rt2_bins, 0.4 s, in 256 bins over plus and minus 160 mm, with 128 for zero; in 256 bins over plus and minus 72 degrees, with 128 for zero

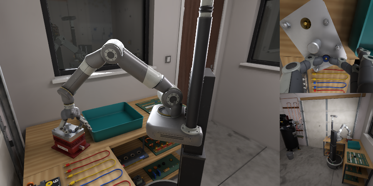R 656 105 147, 0 0 -100, -69 -73 0, 15, tips 0 -21 158, 30 101 173, 0 17 160, -30 101 173. Base. Camera 9 858 753, 24 -90 -35, -97 -25 0

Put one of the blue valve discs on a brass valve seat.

0 128 128 128 128 128 128 217 128 123 129 128 131 126 128 133 128 128 131 126 128 128 128
